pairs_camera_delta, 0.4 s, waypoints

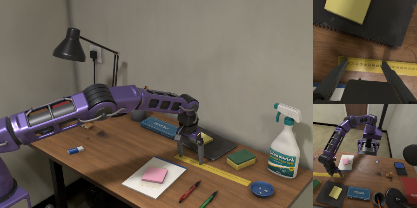R 133 207 1578, 10 83 55, 81 25 -54, 80. Camera 912, -2 -89 -45

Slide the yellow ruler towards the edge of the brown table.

position x=-50 y=-8 z=+32 rotation rx=-0.1 ry=-0.2 rz=+0.2 grip=+1
